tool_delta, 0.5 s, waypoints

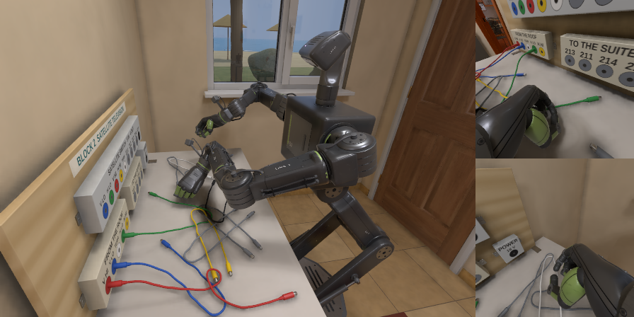R -168 413 1026, -52 77 -38, -58 1 82, 0, tips 18 36 106, 19 58 108, 6 43 75, -10 40 66, -21 39 59. L -213 553 769, -47 87 16, 32 0 95, 0, tips 18 -40 105, 19 -51 107, 6 -44 69, -10 -40 61, -21 -40 54. Base. Camera 574, 1 45 89, 100 -3 0

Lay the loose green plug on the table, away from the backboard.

R501500500500500500499t500500500i500500500m500500500r500500499l500500500 L517501470500500500510t500511501i498487502m500500504r500500504l500500504 B500500500
